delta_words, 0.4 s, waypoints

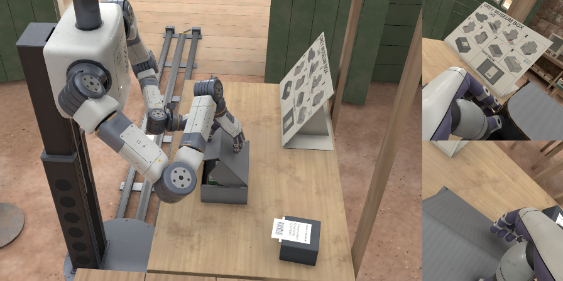R 42 1149 1300, -28 96 1, 96 28 -6, 76, tips 15 1 125, 21 92 125, 4 92 125, -12 92 121, -27 94 108. L 30 1208 1430, 83 35 -44, -51 13 -85, 0, tips 15 -36 124, 20 -53 126, 4 -50 125, -12 -51 121, -27 -49 109. Base. Camera 2134, 0 66 75, 100 0 0

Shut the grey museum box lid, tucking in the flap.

R left 4 down 4 near 4 cw 1 tipleft 1 close 11t501499500i500488500m500487500r500487500l500487502 L left 5 down 3 away 1 tipaway 0 open 1t500501500i500499500m500500500r500499500l500499500 B500500500
